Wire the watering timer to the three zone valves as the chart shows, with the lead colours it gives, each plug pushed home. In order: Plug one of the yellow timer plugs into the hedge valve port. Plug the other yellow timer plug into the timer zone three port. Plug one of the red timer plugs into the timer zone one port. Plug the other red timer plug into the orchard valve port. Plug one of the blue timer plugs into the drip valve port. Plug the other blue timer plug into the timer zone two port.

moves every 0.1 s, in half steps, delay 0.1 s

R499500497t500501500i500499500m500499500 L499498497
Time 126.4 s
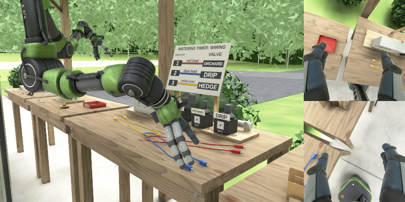C510 R526562396550586485468502405126t500425646i512574647m488574647e418515431 L417500679538588528577488437126t500575645i512426647m488426647e373491598

R491500512496492500500t500509500i500491500m500491500
R479498537490480505500t500512500i500488500m500488500
R464498565482462508500t500511500i500489500m500489500
R453496589475446510500t500510499i500490499m500490499
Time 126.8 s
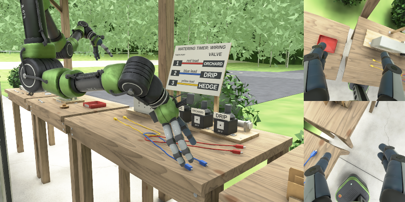C510 R525562400549586486474499404112t500435646i512564647m488564647e417515432 L417500679537588528577488437126t500575645i512426647m488426647e373491598

R447496599469434509500t500511500i500489500m500489500
R446496601467426509500t500511500i500489500m500489500
R447496598467422509500t500512500i500488500m500488500
R449498592467420507500t500511500i500489500m500489500
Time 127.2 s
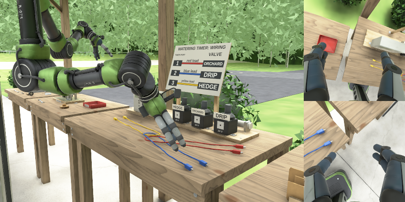C510 R517561415550586488509481402088t500447646i512552647m488552647e411515435 L417500679537588528577488437126t500575645i512426647m488426647e373491598

R451500588467420507500t500511500i500489500m500489500
R455498583468418505500t500511500i500488500m500488500
R456498582467418502500t500512500i500488500m500488500
R457500578468418500500t500512500i500488500m500488500
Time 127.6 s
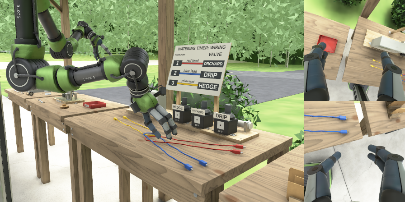C510 R509561430551586495550465421061t500460646i512539647m488539647e406515436 L417500679537588528577488437126t500575645i512426647m488426647e373491598

R458500576468416499500t500512500i500488500m500488500
R459500574469416497500t500512500i500488500m500488500
R459500572469416497500t500505499i500496499m500496499
R460500570468418494500t500514496i500489497m500489497
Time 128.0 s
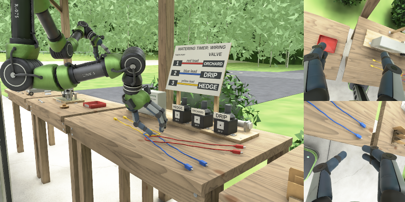C510 R503561443553585503578453458034t500474646i512525647m488525647e402515435 L417500679537588528577488437126t500575645i512426647m488426647e373491598

R460500570468418494500t500503499i500497499m500497499
R461500568467418491500t500510497i500492498m500492498
R463500569467418491500t500497502i500501502m500501502
R463500567468418490500t500503500i500498500m500498500
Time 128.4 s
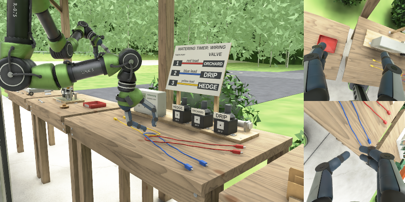C510 R497561454553584512584446505019t500482643i512519645m488519645e398514433 L417500679537588528577488437126t500575645i512426647m488426647e373491598

R463500567468418490500t500495502i500503501m500503501
R464500565468418488500
R464502565468418488500i500502501m500502501
R464502565466418487500
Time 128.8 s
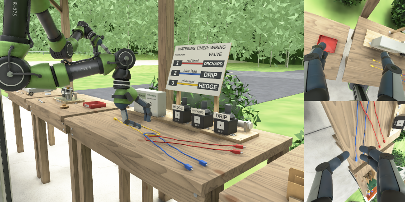C510 R491561466551584520568447550024t500479645i512520646m488520646e397514428 L417500679537588528577488437126t500575645i512426647m488426647e373491598

R463502567467418485500
R463502567468418483500
R463502567470418484500
R463502567470418484500
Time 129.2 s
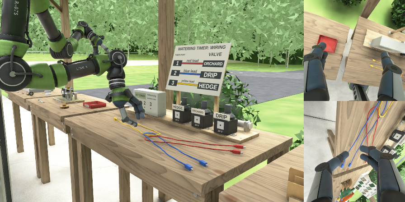C510 R486561477547584526534455583026t500478645i512521647m488521647e397513424 L417500679537588528577488437126t500575645i512426647m488426647e373491598

R463502567470418484500
R463502567470418484500
R464502570470416482500
R464502572472416485500
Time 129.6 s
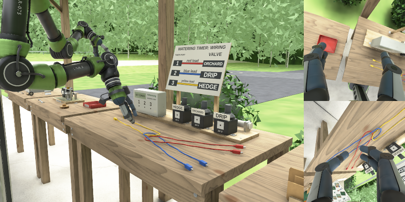C510 R480562488541585532490470595026t500478645i512521647m488521647e400513421 L417500679537588528577488437126t500575645i512426647m488426647e373491598

R464502572472416485500
R463504574471416487500
R461504573472416489500
R460506575471416491500
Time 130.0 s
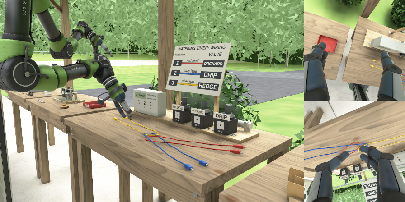C510 R474562500532588535446487583026t500478645i512521647m488521647e403514420 L417500679537588528577488437126t500575645i512426647m488426647e373491598

R460504577472416494500
R461504579474416494500
R460506581475416499500
R459508585476416501500
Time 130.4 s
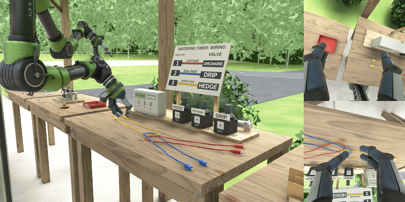C510 R468564513520592533414500551026t500478645i512521647m488521647e407514423 L417500679537588528577488437126t500575645i512426647m488426647e373491598

R458510587476416506500
R457512590477416508500
R456516592480420512500
R456520592482424512500
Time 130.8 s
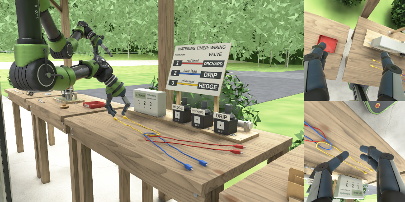C510 R461566527503597525400501508026t500478645i512521647m488521647e411515432 L417500679537588528577488437126t500575645i512426647m488426647e373491598

R459522585486434514500
R465524574489446513500
R472526556494464510500
R479526537
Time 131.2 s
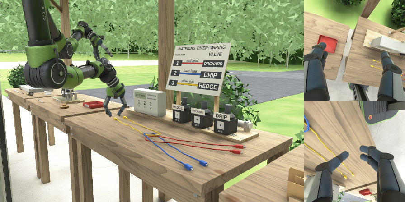C510 R454570540489598515404493473026t500478645i512521647m488521647e415515444 L417500679537588528577488437126t500575645i512426647m488426647e373491598

R486520518
R493512508
hold
hold
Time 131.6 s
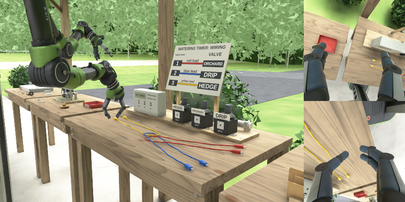C510 R452573544486598513406491468026t500478645i512521647m488521647e416514448 L417500679537588528577488437126t500575645i512426647m488426647e373491597

hold
hold
hold
R500498496
hold
hold
R500498496
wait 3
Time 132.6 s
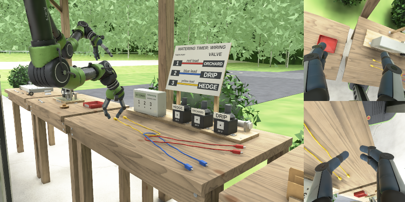C510 R452573544486598514406491468026t500478645i512521647m488521647e416514448 L417500679537588528577488437126t500575645i512426647m488426647e373491597

R499500497
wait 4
B505502505
B515506513
B526510522
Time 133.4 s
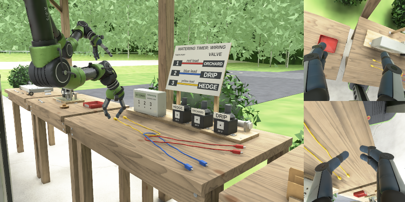C510 R452573545486598514406492467026t500478645i512521647m488521647e417514449 L415499680537588529577488438126t500575645i512426647m488426647e373491598

B534514529
B541518536
B547520541
B551522545
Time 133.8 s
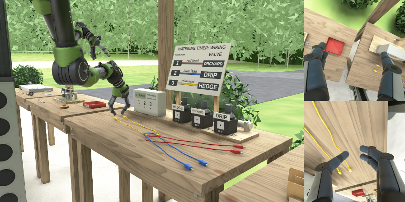C510 R457573566485598512410491458026t500478645i512521647m488521647e429514464 L408500697534588532583488445126t500575645i512426647m488426647e373491609

B552522546
B550522545
B547520541
B542518537
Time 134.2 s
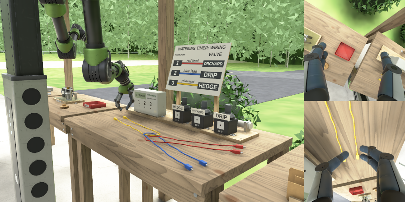C510 R459573596483598510416491446026t500478645i512521647m488521647e446514491 L393500719530588536590488457126t500575645i512426647m488426647e370491627

B534514531
B525510523
B516506514
hold
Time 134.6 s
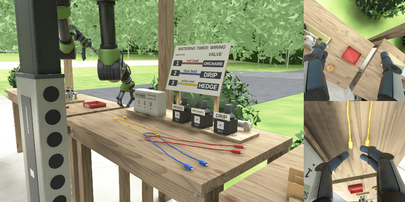C510 R459573615483598508421491439026t500478645i512521647m488521647e455514510 L382500731526589538593487465126t500575645i512426647m488426647e367491638

hold
hold
R500500497
hold
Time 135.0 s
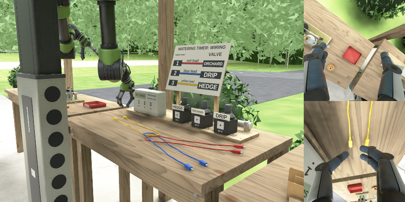C510 R458573614483598509421491439026t500478645i512521647m488521647e456514512 L381499730526588539593488465126t500575645i512426647m488426647e366491639

hold
hold
R500498497
hold
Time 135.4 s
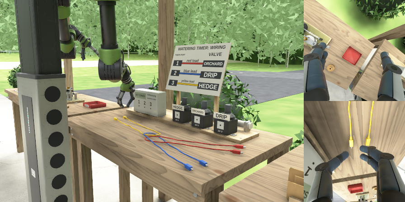C510 R459574615482598508421491439026t500478645i512521647m488521647e456514513 L382500732526589538593487465126t500575645i512426647m488426647e366491640

hold
hold
hold
hold
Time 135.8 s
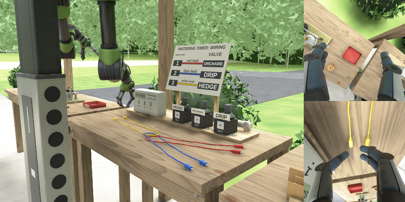C510 R459573615483598508421491439026t500478645i512521647m488521647e456514512 L381500731526588539593488465126t500575645i512426647m488426647e366491640

R500516497
R498532496
R498546496
R498548496
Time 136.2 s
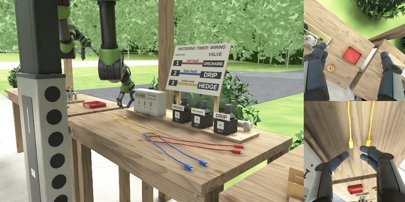C510 R458576615483598508421491439026t500478645i512521647m488521647e456514513 L381500731526588539593488465126t500575645i512426647m488426647e366491640

R497536497
hold
R500508497
hold
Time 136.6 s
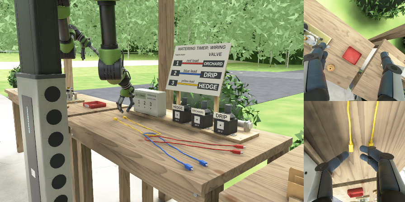C510 R458582615482598508421491439026t500478645i512521647m488521647e456514513 L381500731526588539593488465126t500575645i512426647m488426647e366491640

hold
R500500497
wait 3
R502512504500510500500
R505526510500518500500
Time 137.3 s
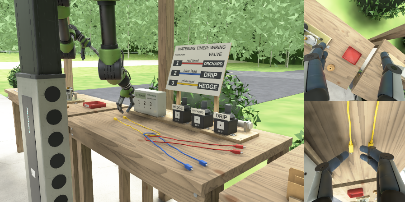C510 R458582615483598508421491439026t500478645i512521647m488521647e456514513 L381500731526588539593488465126t500575645i512426647m488426647e366491640

R505536510500518500500
R503536505
R502534501
R500530497
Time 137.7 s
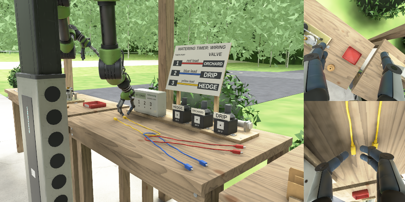C510 R459587616483598510417491445026t500478645i512521647m488521647e456514516 L381500731526588539593488465126t500575645i512426647m488426647e366491640

R500526497
R500520497
R500514497
hold
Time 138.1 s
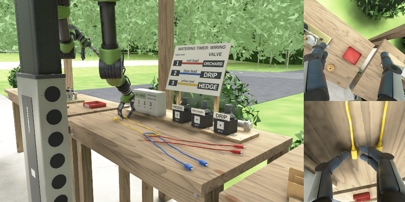C510 R459592617483598510416491446026t500478645i512521647m488521647e456513518 L381500731526588539593488465126t500575645i512426647m488426647e366491640

hold
Rt500499501
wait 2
R498504496t500503501i500495500m500495500
R498502496
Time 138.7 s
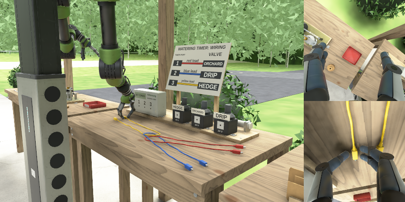C510 R459592617484598510416492446025t500479645i512521647m488521647e456513518 L381500731526588539593488465126t500575645i512426647m488426647e367491640

Rt500504501i500495500m500495500
Rt500505500i500494500m500494500
R498504496t500505500i500495500m500495500
Rt500505500i500494500m500494500
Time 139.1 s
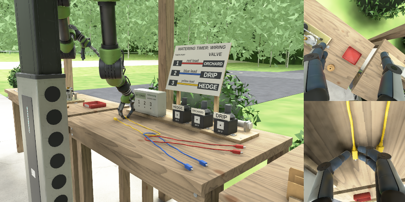C510 R459592617484598510416492446016t500482646i512516647m488516647e456513518 L382500731526588539593488465126t500575645i512426647m488426647e366491640

Rt500505500i500494500m500494500
Rt500504498i500496498m500496498
Rt500514494i500489495m500489495
Rt500523488i500482491m500482491
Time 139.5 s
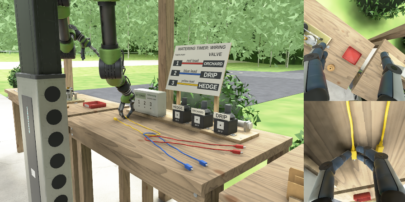C510 R459592617484598510416492446010t500485646i512512648m488512648e456513518 L381500731526588539593488465126t500575645i512426647m488426647e366491640

Rt500525486i500481490m500481490
Ri500480491m500481491
R501498496t500523488
R503478490507504498500
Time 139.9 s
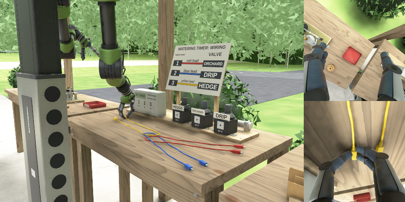C510 R459592617483598510416491446007t500487644i512511646m488511646e456513518 L381500731526588539593488465126t500575645i512426647m488426647e366491640

R511456481514510496500i500480491
R524438465527520489500t500518492i500484493m500485493
R538432446541532485500t500516493i500485494m500486494
R552438429550542484500t500518492i500483493m500484493
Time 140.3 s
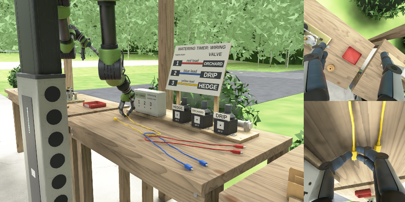C510 R461587615486598517414496450007t500487644i512512646m488511646e456514512 L382500731526588539593488465126t500575645i512426647m488426647e366491640

R563446419551550486500t500521490i500481492m500482492
R572456414547556490500t500523488i500479490m500480491
R578464411542560496500
R585472409533566501500
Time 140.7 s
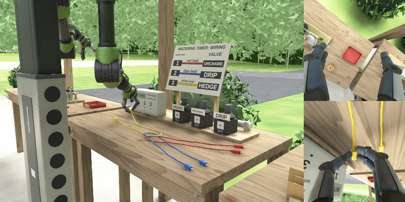C510 R470578604501590543404513474007t500487644i512512647m488511646e457515491 L381500731526588539593487465126t500575645i512426647m488426647e366491640

R590478406522568508500
R593484406514570514500
R596488405506570518500
R597492409498570521500
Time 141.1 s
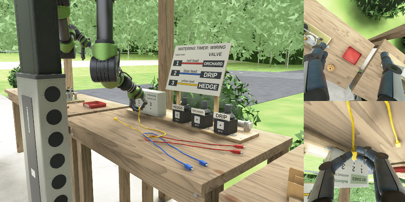C510 R484574590515584553401511511007t500487644i512512647m488511646e456513478 L381500731526588539593487465126t500575645i512426647m488426647e366491640

R598496415489568525500
R600500419481564529500
R600504425476560532500
R601508433473552535500
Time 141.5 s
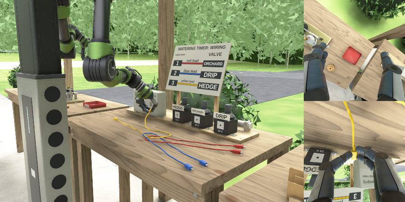C510 R500573577522588543411500546007t500487644i512512647m488511646e451513478 L381500731526588539593488465126t500575645i512426647m488426647e366491640

R599512442473544535500
R591514457477534530500
R580516473481524526500
R563516488489516517500
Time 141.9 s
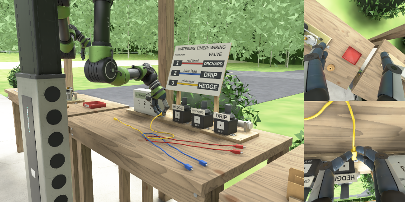C510 R515575567514596525427492568007t500487644i512512647m488511646e451515490 L381500731526588539593488465126t500575645i512426647m488426647e366491640

R545512499
R527508502t500520491i500481491m500482492
Rt500515494i500485493m500486494
R506502500498500499500
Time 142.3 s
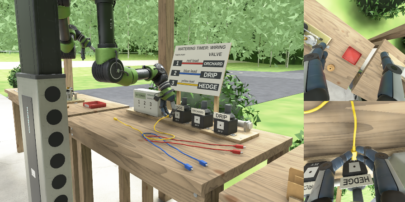C510 R523578566508598520433491573007t500487644i512512647m488511646e456515498 L382500731526588539593488465126t500575645i512426647m488426647e366491640

Rt500516493
hold
hold
hold
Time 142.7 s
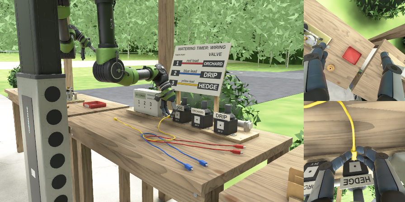C510 R524578566509598519433492573008t500486645i512512646m488511646e457515499 L381500731526588539593488465126t500575645i512426647m488426647e366491640

hold
hold
R510498506499496502500
R520498514499492502500
R524498518499492502500
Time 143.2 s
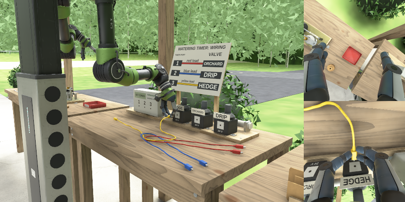C510 R524578566509598519432492573008t500486645i512512646m488511646e457515499 L381500731526588539593488465126t500575645i512426647m488426647e366491640

R520500514
R515500510502496501500
R512500507
R514498509
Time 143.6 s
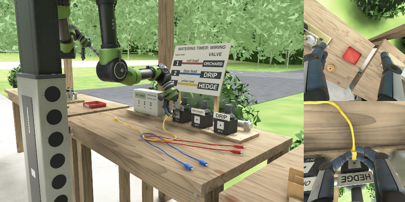C510 R528578569507598519430492571008t500486645i512512646m488511646e459515502 L382500731526588539593488465126t500575645i512426647m488426647e366491640

R515498510
R517498511
R517500511
R518498513t500517492i500484492
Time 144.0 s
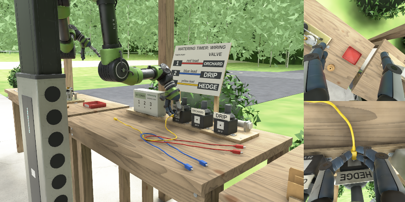C510 R530578571507598519429491570008t500486645i512512646m488511646e461515504 L381500731526588539593488465126t500575645i512426647m488426647e366491640

R520498514t500520490i500482491m500483492
Rt500522489i500480490m500481491
Rt500522489i500479490
R506500502
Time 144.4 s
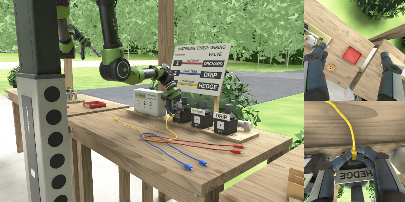C510 R531578572506598519429491570007t500487644i512512646m488511646e463515506 L381500731526588539593487465126t500575645i512426647m488426647e366491640

R497498495
hold
R497498495
hold
